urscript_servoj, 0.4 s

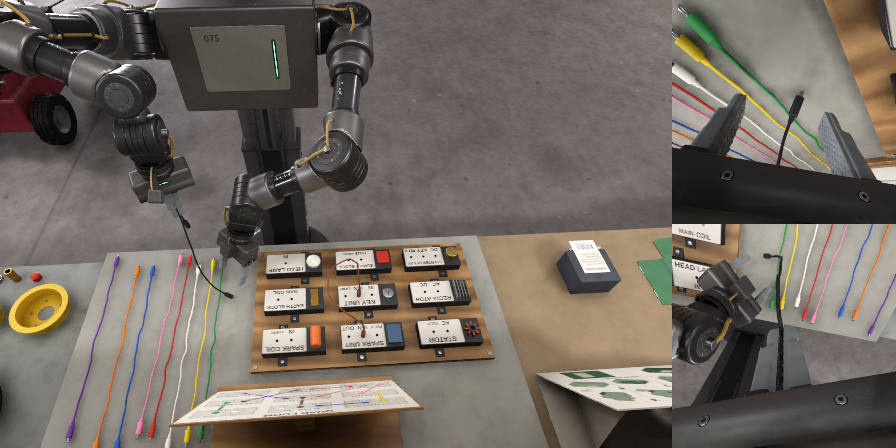R joints 121 19 -116 115 -64 20 -22, 469 -144 348, 0 0 -100, 43 -90 0, 3. L joints 77 -3 -117 92 -45 -32 132, 465 -78 72, 30 -30 -91, 70 71 0, 70. Torso joints 905. Base. Camera 1060 174 1032, -61 3 -79, 5 100 0
servoj([2.1047, 0.3346, -2.0283, 2.0068, -1.1176, 0.3453, -0.3807]) # right
rq_move(249) # right
servoj([1.3390, -0.0462, -2.0479, 1.6017, -0.7821, -0.5585, 2.3086]) # left
rq_move(94) # left
set_torso([0.905])
set_base([0.000, 0.000, 0.0000])

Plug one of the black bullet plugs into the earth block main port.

rq_move(255) # right
rq_move(95) # left
set_base([0.000, 0.000, -0.0005])
